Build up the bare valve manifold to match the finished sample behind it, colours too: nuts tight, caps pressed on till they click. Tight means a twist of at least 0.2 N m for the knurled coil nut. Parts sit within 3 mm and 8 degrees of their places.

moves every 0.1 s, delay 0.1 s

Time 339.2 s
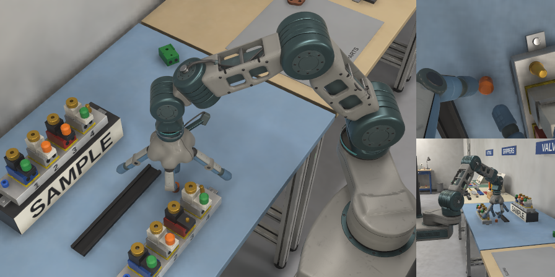C550 R482778448500600500492500400030t500476657i624500639m500525657r376500638e546680451

R500517500
R501512500
R500508500
hold
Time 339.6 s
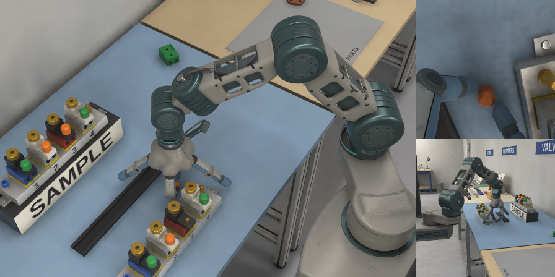C550 R482784448500600500492500400030t500476657i624500639m500525657r376500638e544682451

R500501500
hold
Rt500505500m500495500
hold
Rt500505500
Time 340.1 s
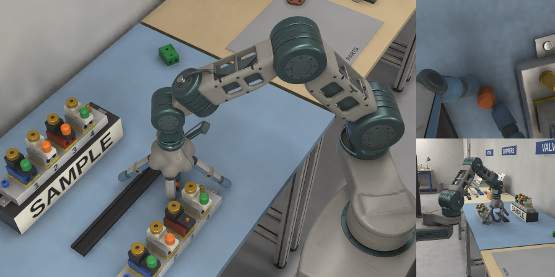C550 R482785448500600500492500400026t500478657i624500639m500523657r376500638e544683451

Rt500505500m500495500
Rt500502499m500497499
Rt500505497i499500501m500492496r502500502
Rt500508495i495500505m500486493r505500505
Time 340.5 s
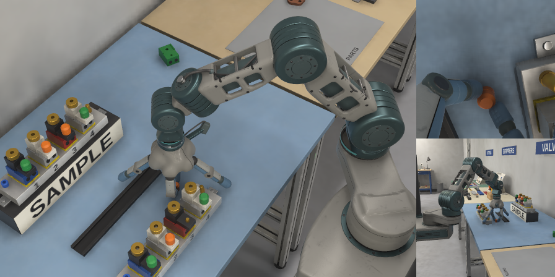C550 R482785448500600500492500400018t500482657i624500639m500519657r376500639e544683451

Rt500509496i493500506m500486493r507500506
Ri493500506r507500506
Ri493500506r507500506
Ri493500505r507500505
